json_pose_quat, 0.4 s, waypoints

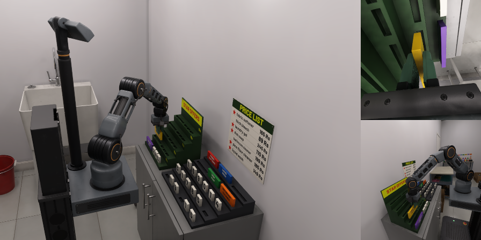R 433 371 142, 0 0 -100, -100 2 0, 11. Base. Camera -90 -1188 978, 35 84 -42, 93 -37 4
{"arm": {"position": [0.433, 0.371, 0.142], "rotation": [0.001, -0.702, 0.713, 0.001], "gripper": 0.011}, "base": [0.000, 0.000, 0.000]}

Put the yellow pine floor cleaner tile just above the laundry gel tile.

{"arm": {"position": [0.431, 0.380, 0.120], "rotation": [0.003, -0.702, 0.712, 0.002], "gripper": 0.000}}
